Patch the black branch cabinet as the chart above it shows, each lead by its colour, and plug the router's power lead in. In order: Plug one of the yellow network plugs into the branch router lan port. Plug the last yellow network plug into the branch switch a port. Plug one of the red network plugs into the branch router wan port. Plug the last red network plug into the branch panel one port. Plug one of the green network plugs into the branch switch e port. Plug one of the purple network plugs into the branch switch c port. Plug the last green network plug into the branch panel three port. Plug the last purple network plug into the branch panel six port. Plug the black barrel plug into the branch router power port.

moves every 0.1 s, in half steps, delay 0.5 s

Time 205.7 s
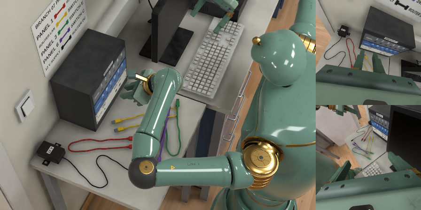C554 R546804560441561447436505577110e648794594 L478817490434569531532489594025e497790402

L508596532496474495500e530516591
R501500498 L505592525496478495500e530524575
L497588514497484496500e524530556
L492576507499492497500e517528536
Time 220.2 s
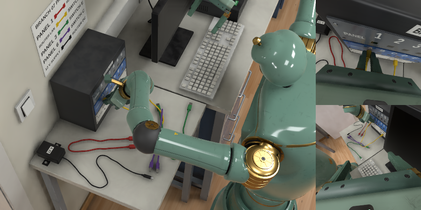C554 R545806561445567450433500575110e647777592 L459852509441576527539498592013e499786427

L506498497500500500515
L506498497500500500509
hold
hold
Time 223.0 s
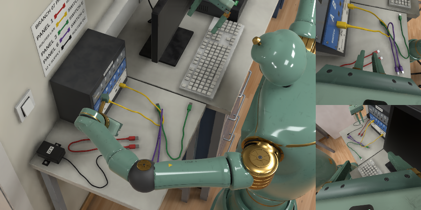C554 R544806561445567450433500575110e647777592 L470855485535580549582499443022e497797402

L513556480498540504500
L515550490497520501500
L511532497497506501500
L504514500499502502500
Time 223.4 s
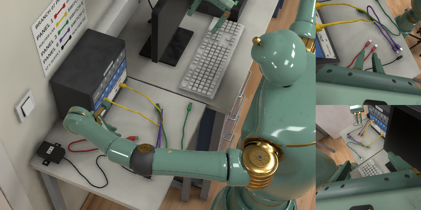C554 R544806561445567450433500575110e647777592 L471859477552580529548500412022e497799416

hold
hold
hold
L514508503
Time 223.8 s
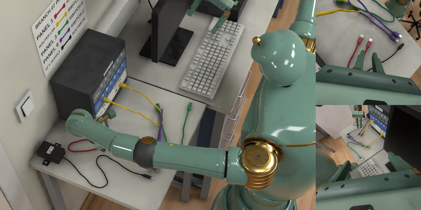C554 R544806561445567450433500575110e647777592 L473870474557581516527500404022e499805425

L527516508500502500500
L533522511
L533524511500502500500
L527524508
L519520506
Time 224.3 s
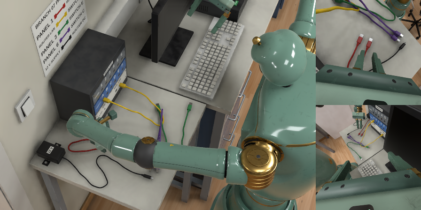C554 R544806561445567450433500575110e647777592 L474871474556581515526500403022e499806426

L514518503
L512516502
hold
L506508501500502500478
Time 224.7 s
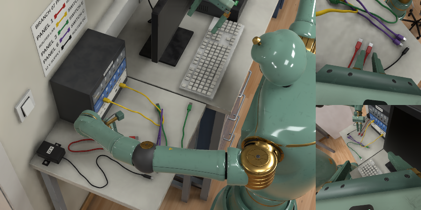C554 R545806561445567450433500575110e647777592 L480876477557581514524500403022e498807422

hold
hold
hold
hold
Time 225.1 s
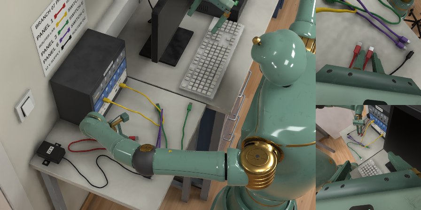C554 R544806561445567450433500575110e647777592 L483880478556581514525500403022e499809421

L505506498
hold
hold
L505488498
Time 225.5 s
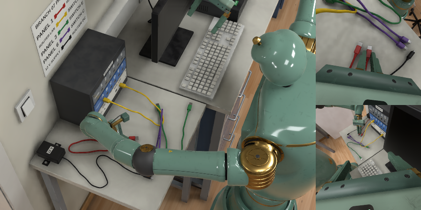C554 R545806561445567450433500575110e647777592 L483880478556582514524500403014e499809421

L505466496498500499500
L498440492500494500500
L492428482500488500500
L481434460501474498500
L470448438501458498500
L462460423501448498500e506474387
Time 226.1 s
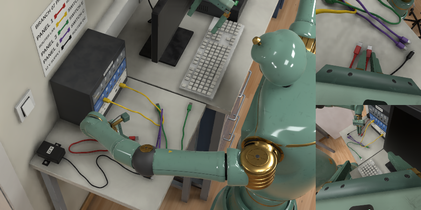C554 R544806561445567450433500575110e647777592 L484879478556581514524500403013e498808420

L459466421500446500500
L461468424500446500500
L465466431500446500500
L471464444500444500500
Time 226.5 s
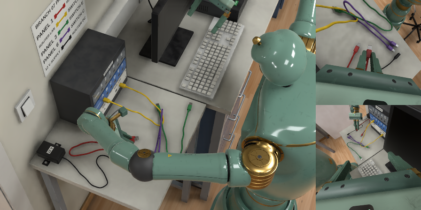C554 R545806561445567450433500575110e647777592 L481865473554582520534500406013e497800410

L481464460500444500500
L492460482500446500500
L503458499500446500500
L513454518500444500500
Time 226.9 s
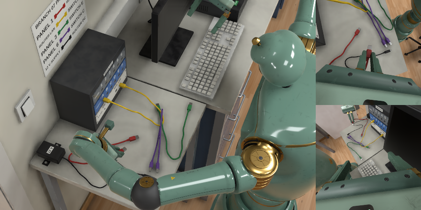C554 R544806561445567450433500575110e647777592 L473857456542581540569500427013e500795386

L524452536502444501500
L531448551502446501500
L539446562500446500500e502468501
L542448566500444500500e491458520
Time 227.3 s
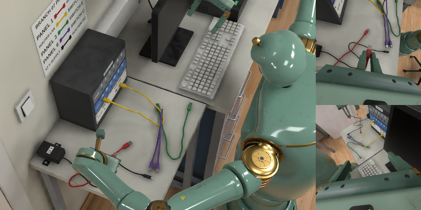C554 R544806561445567450433500575110e647777592 L468849447522581554593500462013e508793369

L543450568500444500500
L540460574501444498500
L537474579500444500500
L530494587500446500500
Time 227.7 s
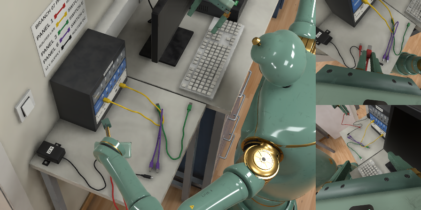C554 R545806561445567450433500575110e647777592 L473839454498581558600500503013e513790362

L524514590500452500500
L513536589500460500500e472486632
L504552584500468500500e481504628
Re500502500 L500562580500474500500e488522619
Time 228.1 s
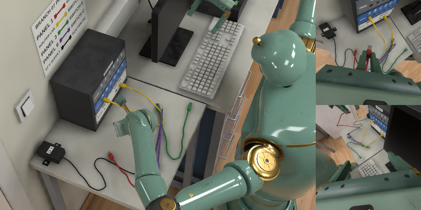C554 R545806561445567450433500575110e647777592 L482829469475582552590500543013e509780370

L498568576500478500500
L498570576499480502500
L498570576500480500500
L494568574500480500500
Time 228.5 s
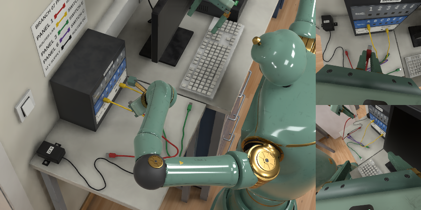C554 R545806561445567450433500575110e647777592 L487831489459582539569500572013e501774397

L490568569500480500500
L482562558500484500500
L472554544500490500500
L469542529
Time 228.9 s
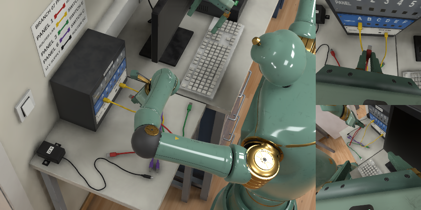C554 R544806561445567451433500575110e647777592 L486846507452582531555501583013e499780422

L472530514
L482516504
hold
hold
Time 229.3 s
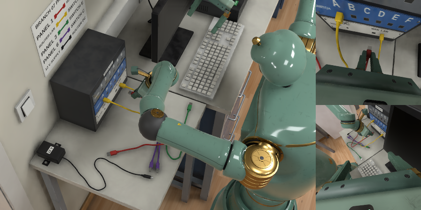C554 R545806561445567450433500575110e647777592 L484860523449583523543501590013e504792442

hold
L499500497500498500500
hold
hold
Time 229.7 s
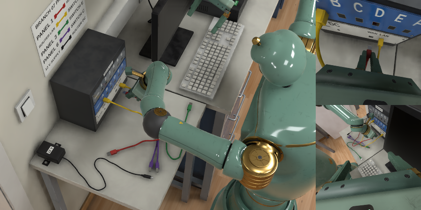C554 R544806561445567450433500575110e647777592 L479867527449583522541501591013e506798447

hold
hold
hold
L491498504501500498500
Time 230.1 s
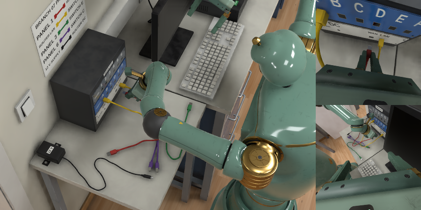C554 R545806561445567450433500575110e647777592 L479867527448583522541501591013e506798446

L479498509503498499500
L476498510
L479498509
L482498508
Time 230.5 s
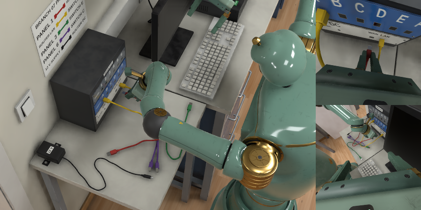C554 R545806561445567450433500575110e647777592 L478867527448583522540501591013e506798446

L482498508
L483498507
L483498507
L480500507
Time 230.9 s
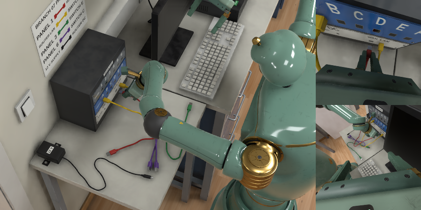C554 R544806561445567450433500575110e647777592 L475867529449583522540500592013e507800448

L480500507
L483500507
hold
L492498502
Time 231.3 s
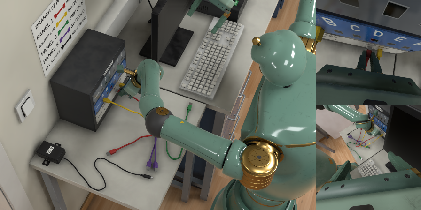C554 R545806561445567450433500575110e647777592 L471867530449583522540500592013e508801449

L498500499
L502500496
L506498497
L506498497
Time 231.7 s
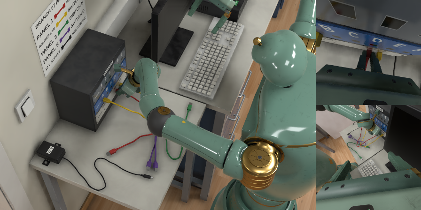C554 R545806561444567450433500575110e647777592 L469867531449583522539500592013e509802451

hold
hold
L506498497499500497514
L506498497499500497509
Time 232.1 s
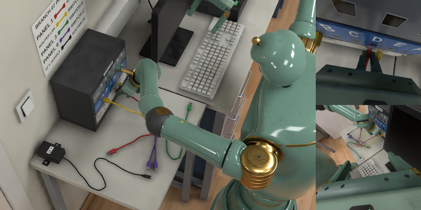C554 R544806561445567450433500575110e647777592 L469867531448583523540500592013e508802450

L504498497500500500500
hold
L505492496
L516474491
L528460479500496500500
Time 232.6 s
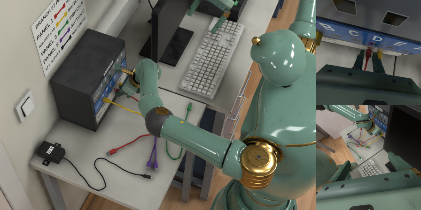C554 R544806561445567450433500575110e647777592 L470867531449583523540499592027e508801450

L536452463500488500500
L540452440501476503500
L542460418502466505500
L540470401500456504500
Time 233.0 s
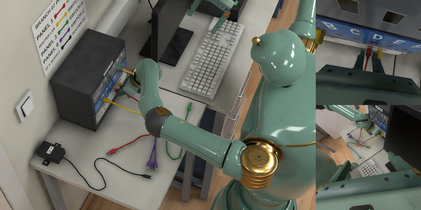C554 R544806561445567450433500575110e647777592 L471866530449583523540499592022e508801449

L535476394500450504500e496448473
L520488392499446506500
L501504394496440507500
L481522401496440507500
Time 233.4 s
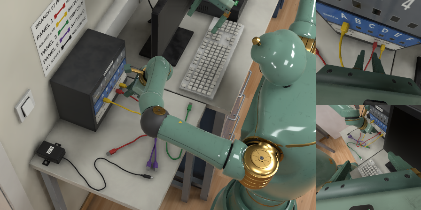C554 R545806561445567450433500575110e647777592 L479856520445582517528499596022e505791443

L462538411496442507500
L456552426497452505500
L462562445498466504500
L472558464496480503500
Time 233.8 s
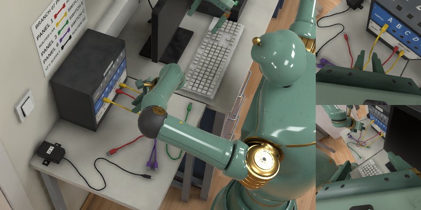C554 R545806561445567450433500575110e647777592 L485852498439579495491499600022e503781436

L484548480
L491530491500498500500
L496512495
hold
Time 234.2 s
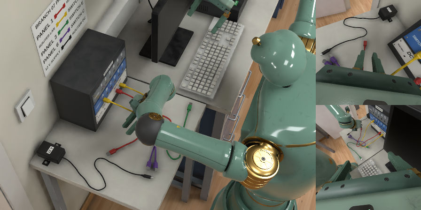C554 R544806561445567450433500575110e647777592 L477862480443576471454499589022e501785433

hold
hold
hold
L489508494
